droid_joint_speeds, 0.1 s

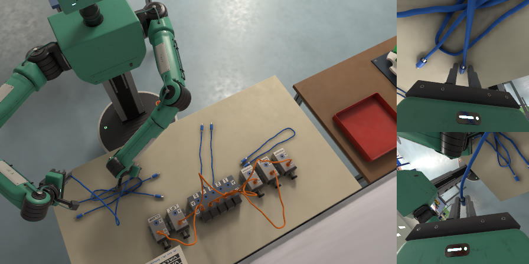R joints 104 52 -98 80 -43 114 -9, 546 -332 330, -58 36 -73, 50 -55 -67, 13. L joints 89 -12 -118 68 -72 79 23, 517 -124 18, -19 23 -95, -78 -63 0, 24. Torso joints 653. Base. Camera 1057 -62 1389, -37 19 -91, 47 88 -1

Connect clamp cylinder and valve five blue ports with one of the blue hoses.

[0.00, 0.00, 0.00, 0.00, 0.00, 0.00, 0.00, 1.00, -0.02, -0.02, 0.00, -0.04, 0.01, 0.02, -0.02, 1.00, 0.000, 0.000, 0.000, 0.00]
